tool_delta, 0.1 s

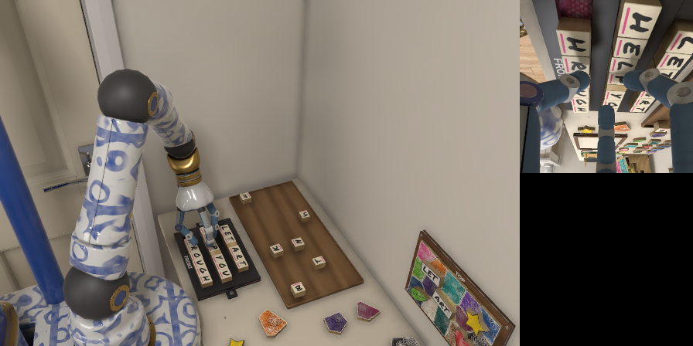R -145 876 858, 19 92 -33, 98 -20 1, 37, tips 0 -26 147, 23 14 147, -22 13 146. Camera 934, -1 62 79, 100 1 0

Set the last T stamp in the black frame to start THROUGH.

R492561514505509503500t500500500i500500500m500500500
